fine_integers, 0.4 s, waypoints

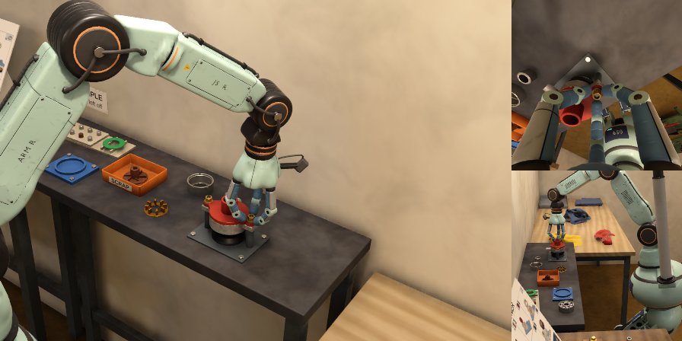R 477 -115 86, -2 6 -100, -85 -53 -2, 19, tips 0 -18 147, 15 8 146, -15 9 147. Base. Camera -273 -872 855, 60 60 -53, 73 -68 5
47690,-11487,8640,-27040,15053,793,1893,0,-1764,14653,1525,844,14627,-1495,878,14660,0,0,0

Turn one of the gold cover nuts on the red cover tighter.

47460,-10446,12714,-29222,10323,535,1947,0,-1775,14653,1551,875,14641,-1460,885,14622,-19,7,0
